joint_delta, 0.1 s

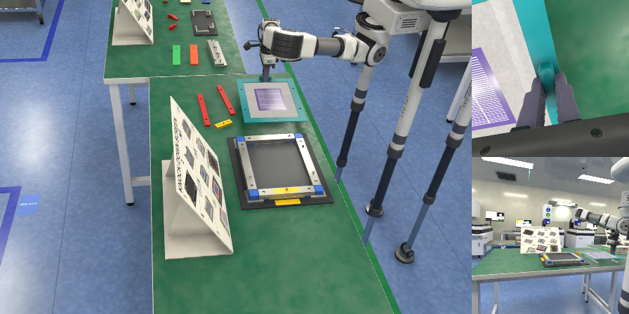R joints -17 105 102 127 85 72 -98, 511 -270 863, 0 0 -100, -18 -98 0, 13. Torso joints 630. Base. Camera 1148 1335 1905, -24 -72 -65, -96 28 5

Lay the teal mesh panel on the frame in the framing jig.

R427520443526455533541487
